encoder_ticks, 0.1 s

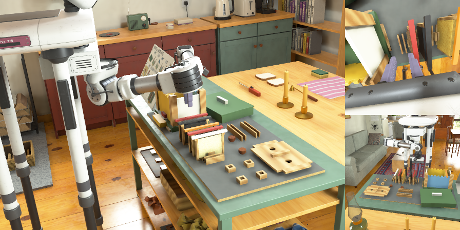R joints 44 102 -84 127 -78 87 75, 596 132 172, 1 0 -100, 13 -99 0, 28. Torso joints 647. Base. Camera 236 -1453 807, 16 91 -39, 98 -21 -7
2554,3205,1090,3495,1163,3041,2906,28,647,0,0,2048

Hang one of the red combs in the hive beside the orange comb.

2611,3189,1069,3518,1137,3030,2868,28,647,0,0,2048
